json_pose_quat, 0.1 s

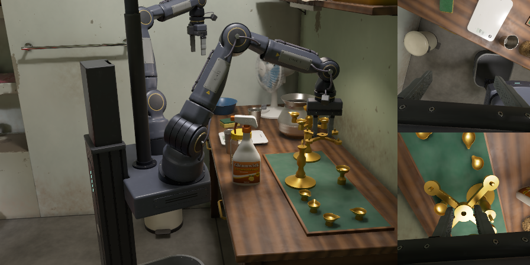R 522 -297 226, 0 0 -100, -83 55 -1, 36. L 371 416 430, 0 0 -100, 0 -100 0, 110. Base. Camera -373 -1369 727, 36 87 -34, 92 -39 -3
{"right": {"position": [0.522, -0.297, 0.226], "rotation": [0.002, -0.474, 0.881, -0.002], "gripper": 0.036}, "left": {"position": [0.371, 0.416, 0.430], "rotation": [0.000, 1.000, 0.000, -0.001], "gripper": 0.110}, "base": [0.000, 0.000, 0.000]}

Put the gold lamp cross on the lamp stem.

{"right": {"position": [0.508, -0.250, 0.228], "rotation": [-0.003, -0.447, 0.895, 0.003], "gripper": 0.000}}
